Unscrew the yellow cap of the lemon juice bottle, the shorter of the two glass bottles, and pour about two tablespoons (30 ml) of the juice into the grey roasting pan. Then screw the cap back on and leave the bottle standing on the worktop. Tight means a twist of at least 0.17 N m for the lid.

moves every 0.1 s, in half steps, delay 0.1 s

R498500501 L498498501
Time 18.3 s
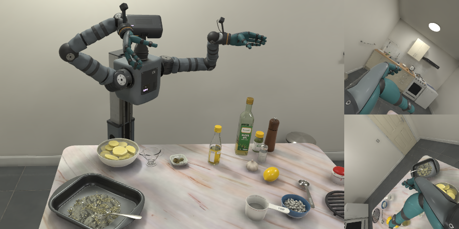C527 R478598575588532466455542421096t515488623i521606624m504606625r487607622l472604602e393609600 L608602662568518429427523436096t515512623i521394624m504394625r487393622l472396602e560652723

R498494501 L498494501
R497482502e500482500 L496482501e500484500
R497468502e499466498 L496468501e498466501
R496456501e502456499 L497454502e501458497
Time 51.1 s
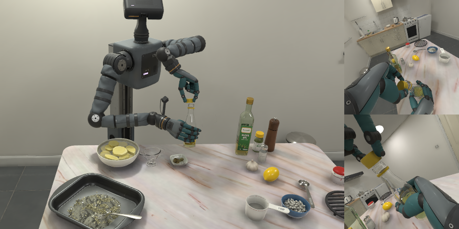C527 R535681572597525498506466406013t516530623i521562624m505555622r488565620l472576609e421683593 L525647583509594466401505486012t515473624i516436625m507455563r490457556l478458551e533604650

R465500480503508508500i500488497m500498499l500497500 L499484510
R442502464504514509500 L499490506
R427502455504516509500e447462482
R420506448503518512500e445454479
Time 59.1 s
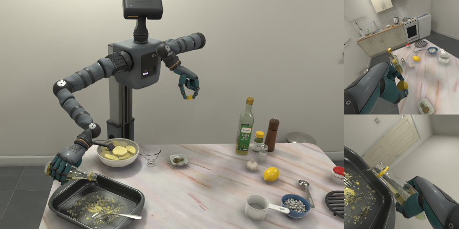C527 R410697497466584458478450416013t516530623i521562625m505555621r488565620l473576609e388645586 L525645584509594467401504486013t515473624i517437625m507455563r490457556l478458551e533601652

hold
hold
hold
hold
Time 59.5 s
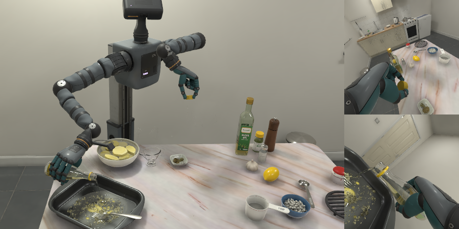C527 R410697497466584458478450416013t516530623i521562625m505555621r488565620l473576609e388645586 L525645584509594467401504486013t515473624i517437625m507455563r490457556l478458551e533601652

hold
Re504492492
R501502504498500494500
R501508504497500488500
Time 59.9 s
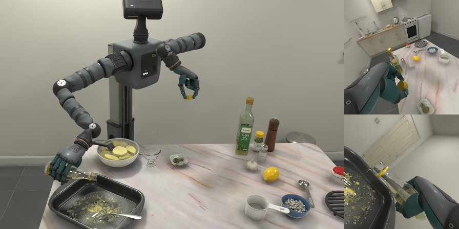C527 R410697497467585458478450416013t516530623i521562625m505555621r488565620l473576609e389644586 L525644584509594467401504486013t515473624i517437625m507455563r490457556l478458551e533601652

R501508504498500489500
R501504504499500491500
hold
hold
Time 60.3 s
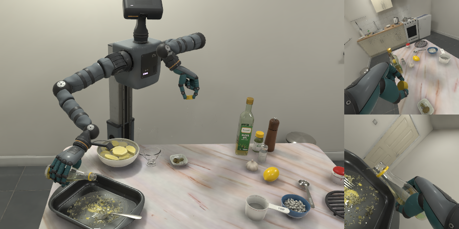C527 R410700497473586457474451417013t516530623i521562625m505555621r488565620l473576609e388646587 L525645584509594467401504486013t515473624i517437625m507455563r490457556l478458551e533601652

hold
hold
Lt506467487
hold
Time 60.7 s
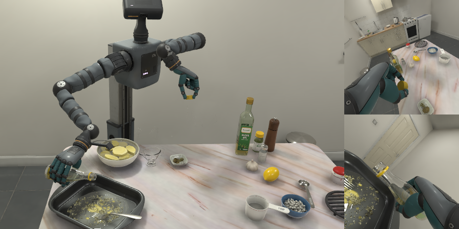C527 R411700497473586457474451417013t516530623i521562625m505555621r488565620l473576609e388646587 L525645584509594467401504486013t515473624i517437625m507455563r490457556l478458551e533601652

hold
Rr500497499l499498500
hold
hold
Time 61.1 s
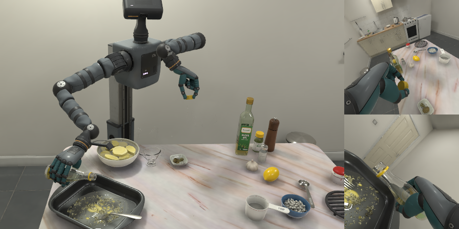C527 R411700497473586457474451417013t516530623i521562625m505555621r488565620l472576609e388646587 L525645584509594467401504486013t518474624i517437625m507455563r490457556l478458551e533601652

hold
hold
hold
hold
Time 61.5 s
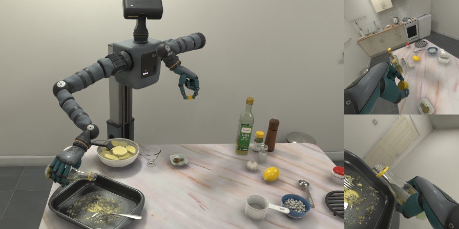C527 R411700497473586457474451417013t515530623i521562625m505555621r488565620l472576609e388646587 L525645584509594467401504486013t518474624i517437625m507455563r490457556l478458551e533601652

hold
hold
Lt502467487i505531485
hold
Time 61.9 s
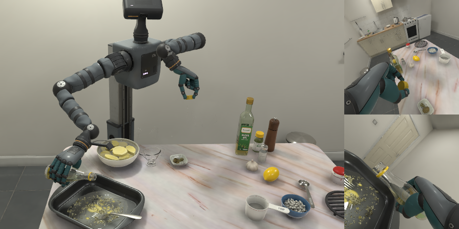C527 R411700497473586457474451417013t515530623i521562625m505555621r488565620l472576609e388646587 L525645584509594467401504486013t518474624i517437625m507455563r490457556l478458551e533601652

Rt502523493l500497500
hold
hold
hold
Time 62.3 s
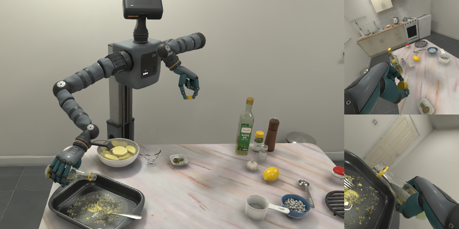C527 R411700497473586457474451417013t515530623i521562625m505555621r488565620l472576609e388646587 L525645584509594467401504486013t518474624i515437624m507455563r490457556l478458551e533601652

hold
hold
Lt501467487
hold
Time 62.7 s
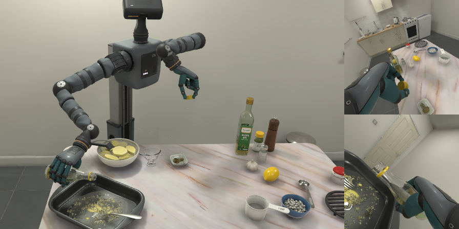C527 R411700497473586457474451417013t515530623i521562625m505555621r488565620l472576609e388646587 L525645584509594467401504486013t518474624i515437624m507455563r490457556l478458551e533601652

hold
R502500503497500492500
R504504502496500483500
R507500503495500474500
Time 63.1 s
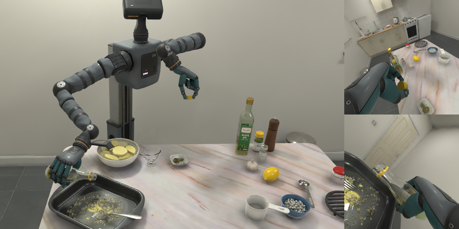C527 R411700497477587456472451417013t515530623i521562625m505555621r488565620l472576609e388647588 L525645584509594467401504486013t516474624i515437624m507455563r490457556l478458551e533601652

R511492502492500467500e492514517
R516488502493500464500
R516488502493500464500
R517484501493500464500
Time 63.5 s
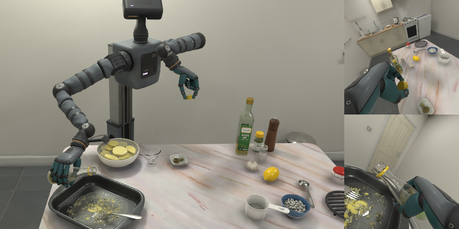C527 R415700496499588452460455420013t515530623i521562625m505555621r488565620l472576609e386650592 L525645584509594467401504486013t516474624i515437624m507455563r490457556l478458551e533601652

R521480498493500464500
R522474497491500465500e501514509
R526474502491500465500e501512509
R539474512491496465500t503523493l501497500e502516513 Lt501467487
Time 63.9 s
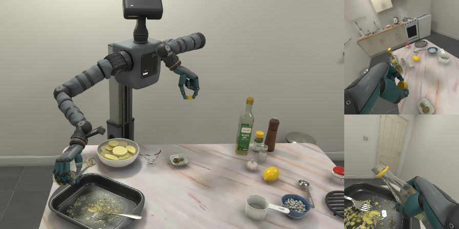C527 R420695495523581447449463422013t515530623i521562625m505555621r488565620l472576609e385655596 L525645584509594467401504486013t516474624i515437624m507455563r490457556l478458551e533601652

R555474526492490467500
R568478541494486473500
R580484552495484477500
R585486559495482482500e505524518
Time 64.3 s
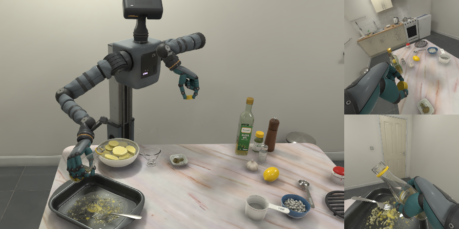C527 R435690501545570445447472420013t516530623i521562625m505555621r488565620l473576608e385660601 L525645584509594467401504486013t514474624i515437624m507455563r490457556l478458551e533601652

R583488560494480484500e506520516
R583490560496480486500e508522516
R584490562496478486500e513524513
R582492563495478489500e515526512
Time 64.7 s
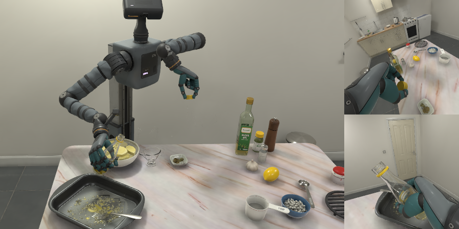C527 R454688514561562451456475414013t516530623i521562625m505555621r488565620l473576608e387666606 L525644584509594467401504486013t514474624i515437624m507455563r490457556l478458551e533601652

R582492563495480489500e518528509
R584492562495480489500e523528506
R585494559495480489500e527528504
R587496555495478489500e533532502
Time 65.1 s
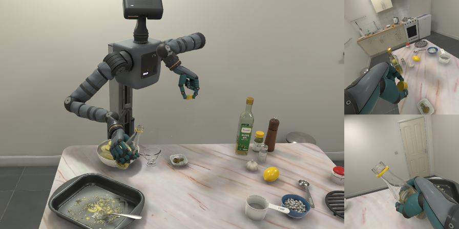C527 R474686528574554459468474409013t516530623i521562625m505555621r488565620l473576608e391673610 L525644584509594467401504486013t514474624i515437624m507455563r490457556l478458551e533601652

R589498554497478488500e539534501
R587498555497480488500e542532501
R585496559495480489500e541532504
R582492563495480489500e542530506
